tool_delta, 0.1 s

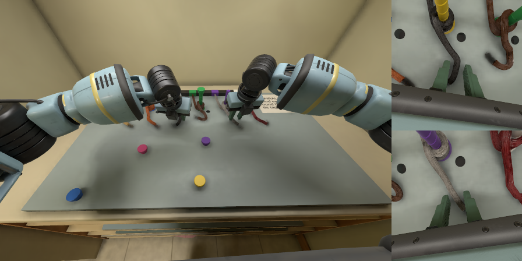R 161 351 405, -4 96 27, 99 0 13, 26. L -67 353 404, 7 90 43, 99 0 -16, 26. Base. Head -3 47. Camera 1196, 0 73 68, 100 0 0

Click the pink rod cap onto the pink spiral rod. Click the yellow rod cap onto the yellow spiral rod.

R501500494500500500500 L502500496500500500500 B500500500 E500499
